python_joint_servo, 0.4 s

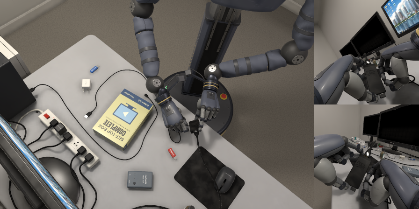R joints -7 25 -27 83 107 -19 -59, 427 -99 41, 15 63 -76, 91 21 35, 0, tips 18 34 107, 19 54 108, 6 44 65, -10 42 58, -22 41 53. L joints 14 8 -84 76 -71 -73 116, 418 -61 82, 69 -13 -71, -72 -6 -69, 61, tips 14 4 124, 15 -97 125, 7 -45 63, -10 -43 56, -22 -42 51. Torso joints 829. Base. Camera 880 -230 1028, -48 0 -88, -14 99 7
right.servo_j([-0.120, 0.432, -0.463, 1.446, 1.874, -0.337, -1.033])
right.gripper.move(0.000)
right.move_thumb(0.018, 0.034, 0.107)
right.move_index(0.019, 0.054, 0.108)
right.move_middle(0.006, 0.044, 0.065)
right.move_ring(-0.010, 0.042, 0.058)
right.move_little(-0.022, 0.041, 0.053)
left.servo_j([0.238, 0.140, -1.472, 1.329, -1.245, -1.272, 2.025])
left.gripper.move(0.061)
left.move_thumb(0.014, 0.004, 0.124)
left.move_index(0.015, -0.097, 0.125)
left.move_middle(0.007, -0.045, 0.063)
left.move_ring(-0.010, -0.043, 0.056)
left.move_little(-0.022, -0.042, 0.051)
torso.move(0.829)
base.move(0.000, 0.000, 0.000)

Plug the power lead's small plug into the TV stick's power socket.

right.servo_j([-0.132, 0.420, -0.439, 1.436, 1.898, -0.347, -1.036])
right.move_thumb(0.019, 0.038, 0.104)
right.move_index(0.019, 0.051, 0.107)
right.move_middle(0.006, 0.044, 0.067)
right.move_ring(-0.010, 0.041, 0.060)
right.move_little(-0.021, 0.040, 0.054)
left.servo_j([0.245, 0.160, -1.481, 1.332, -1.258, -1.245, 2.073])
left.gripper.move(0.046)
left.move_thumb(0.017, -0.029, 0.124)
left.move_index(0.017, -0.065, 0.125)
